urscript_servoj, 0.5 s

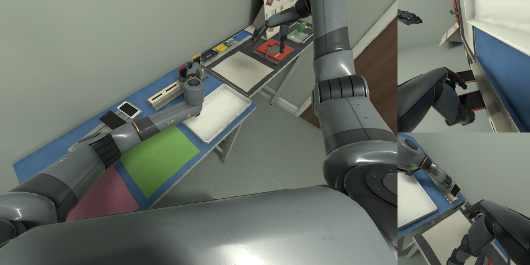R joints 57 42 -1 57 68 -97 -51, 689 -370 194, 1 1 -100, 55 83 2, 96, tips 17 -13 122, 29 106 123, 6 107 125, -18 107 121. L joints 48 15 -64 72 -28 -58 24, 711 -26 79, 73 53 -43, -64 75 -16, 34, tips 17 -11 123, 27 -80 125, 6 -44 74, -13 -40 66. Torso joints 603. Base. Camera 117 -9 542, 50 -7 -86, -13 -99 0
servoj([0.9884, 0.7312, -0.0143, 0.9986, 1.1783, -1.6847, -0.8929]) # right
rq_move(0) # right
set_thumb([0.017, -0.013, 0.122]) # right
set_index([0.029, 0.106, 0.123]) # right
set_middle([0.006, 0.107, 0.125]) # right
set_ring([-0.018, 0.107, 0.121]) # right
servoj([0.8426, 0.2627, -1.1242, 1.2545, -0.4903, -1.0184, 0.4221]) # left
rq_move(165) # left
set_thumb([0.017, -0.011, 0.123]) # left
set_index([0.027, -0.080, 0.125]) # left
set_middle([0.006, -0.044, 0.074]) # left
set_ring([-0.013, -0.040, 0.066]) # left
set_torso([0.603])
set_base([0.000, 0.000, 0.0000])

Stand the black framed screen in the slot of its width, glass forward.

servoj([0.9874, 0.7314, -0.0137, 1.0004, 1.1785, -1.6851, -0.8924]) # right
servoj([0.8292, 0.2462, -1.1280, 1.3054, -0.4958, -1.0767, 0.3970]) # left
rq_move(163) # left
set_thumb([0.017, -0.012, 0.123]) # left
set_index([0.026, -0.080, 0.125]) # left
set_middle([0.006, -0.044, 0.075]) # left
set_base([0.000, 0.000, -0.0003])
